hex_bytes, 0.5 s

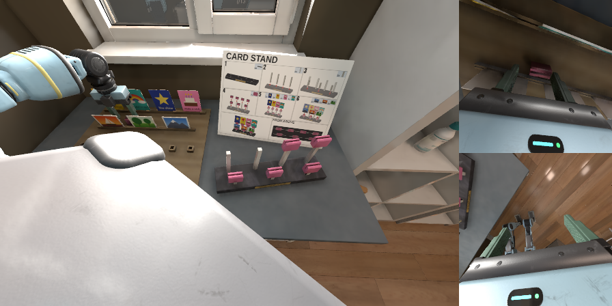R 362 194 -49, 0 100 1, 78 1 -62, 110. L -436 429 508, 0 100 1, 100 0 4, 65. Base. Head 38 54. Camera 481, 0 81 59, 100 0 0

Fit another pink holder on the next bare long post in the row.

8008008008008008000008077FD8BC800800800683800800800800800
